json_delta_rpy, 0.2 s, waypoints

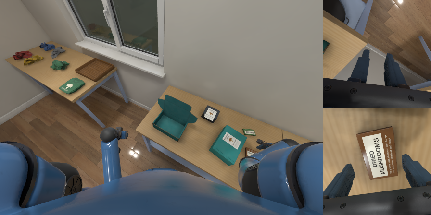R 267 -700 62, 0 0 -100, 89 -45 0, 94. L 374 264 164, 35 1 -94, 0 100 1, 31. Base. Head 0 55. Camera 102 0 890, 57 0 -82, 0 -100 0

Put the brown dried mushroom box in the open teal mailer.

{"right": {"position": {"x": 0.0, "y": 0.0, "z": -20.0}}, "left": {"position": {"x": 0.4, "y": -1.0, "z": 0.4}, "rotation": {"roll": 0.0, "pitch": -0.5, "yaw": 0.0}}, "base": {"forward": 0.6, "left": -0.7, "turn_left": 0.0}, "head": {"pan": -0.4, "tilt": 0.1}}
